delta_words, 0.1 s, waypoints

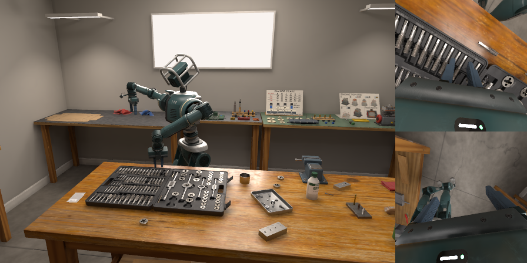R -522 516 2249, 0 100 -1, -46 1 89, 110. L -239 691 1575, -4 96 28, 99 0 16, 28. Base. Camera 756, 0 29 96, 100 1 0

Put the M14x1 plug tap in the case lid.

R down 1 tipaway 0 L right 8 up 3 away 8 tipnear 2 ccw 10 open 1 B500500500
